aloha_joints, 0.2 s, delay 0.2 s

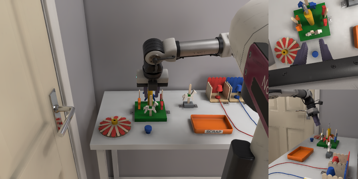R joints 3 107 -89 108 -97 87 93, 614 391 949, 39 9 -92, 23 -97 0, 31. Torso joints 583. Camera -132 267 1383, 85 22 -48, 24 -97 -2
[0.060, 1.866, -1.546, 1.893, -1.692, 1.522, 1.620, 0.28, 0.583]

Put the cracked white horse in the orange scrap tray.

[0.051, 1.856, -1.567, 1.862, -1.705, 1.513, 1.596, 0.25, 0.583]
